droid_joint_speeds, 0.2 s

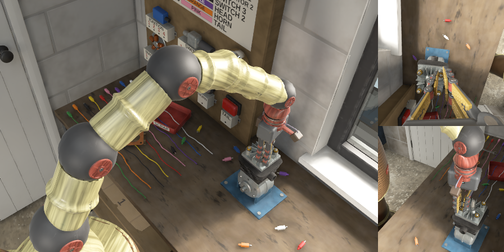R joints 36 27 25 77 1 50 -105, 565 -383 257, 1 0 -100, -93 36 -1, 12. Torso joints 334. Base. Camera -320 -410 1306, 65 21 -73, 32 -95 2

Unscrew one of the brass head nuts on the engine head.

[0.00, 0.03, -0.01, -0.04, 0.02, 0.04, -2.01, 1.00, 0.000, 0.000, 0.000, 0.00]
